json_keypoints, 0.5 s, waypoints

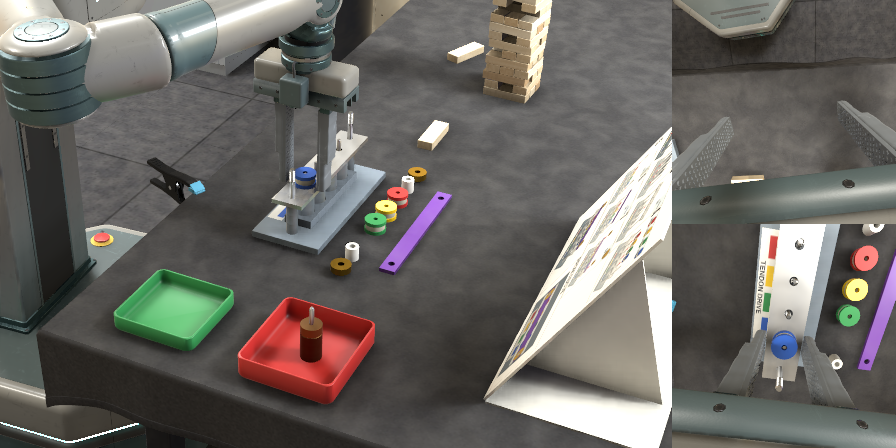R 555 -275 80, 0 0 -100, 100 -9 0, 45. L 455 147 151, 0 0 -100, 0 100 0, 128. Camera 1017 -1491 843, -27 79 -54, 94 34 2
{"right": {"points": [554.6, -275.0, 199.9, 522.3, -272.2, 79.9, 586.7, -278.2, 79.9]}, "left": {"points": [455.4, 146.6, 270.8, 455.1, 220.8, 150.9, 455.1, 72.8, 150.6]}}

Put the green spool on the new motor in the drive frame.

{"right": {"points": [555.6, -275.2, 244.2, 523.3, -272.4, 124.3, 587.7, -278.5, 124.2]}, "left": {"points": [455.3, 146.7, 270.9, 455.1, 220.9, 151.0, 455.2, 72.9, 150.8]}}
